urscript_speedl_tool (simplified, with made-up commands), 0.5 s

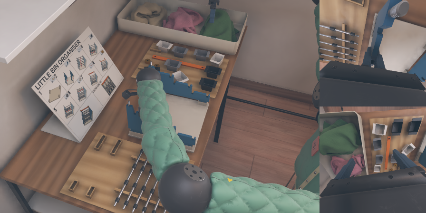R 243 846 1392, 0 100 0, -18 0 -98, 110. L -42 983 853, 0 100 0, 31 0 95, 10. Camera 1105, 0 73 69, 100 0 0

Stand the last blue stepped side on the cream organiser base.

right: speedl(in_tool([0.000, 0.000, 0.000, 0.00, 0.00, 0.00]), a=5)
right: rq_move(0)
left: speedl(in_tool([-0.001, -0.001, 0.013, 0.00, 0.00, 0.00]), a=5)
left: rq_move(179)
